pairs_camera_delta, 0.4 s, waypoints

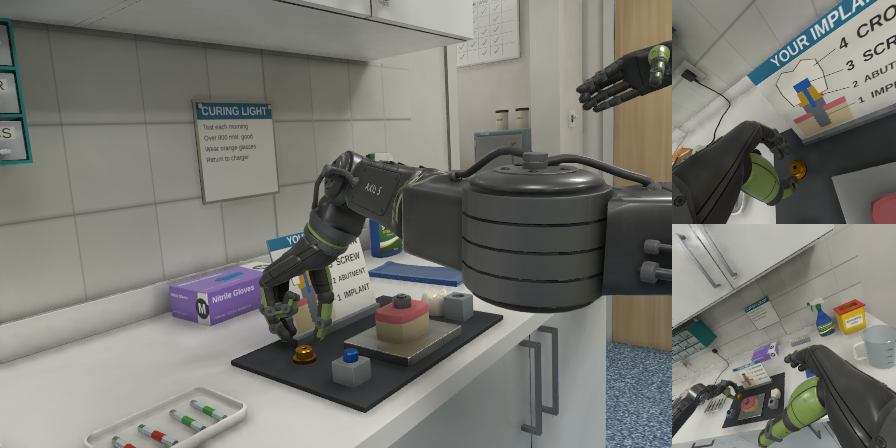R 454 -223 845, -72 57 -40, -53 -7 85, 96, tips 15 -12 123, 21 106 124, 4 106 125, -13 107 122, -28 104 102. L -45 144 710, 8 99 14, 89 0 -46, 32, tips 15 -24 124, 24 -70 125, 6 -70 125, -10 -40 66, -22 -39 59. Camera 292, -7 -99 -14

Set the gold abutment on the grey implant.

R: position x=+0 y=+0 z=+0 | L: position x=+0 y=+20 z=+2 rotation rx=+0.0 ry=-0.1 rz=+0.0 grip=+1 thumb thumb_x=+0 thumb_y=+0 thumb_z=+0 index index_x=+0 index_y=+0 index_z=+0 middle middle_x=+0 middle_y=+0 middle_z=+0 ring ring_x=+0 ring_y=+0 ring_z=-1 little little_x=+0 little_y=+0 little_z=+0
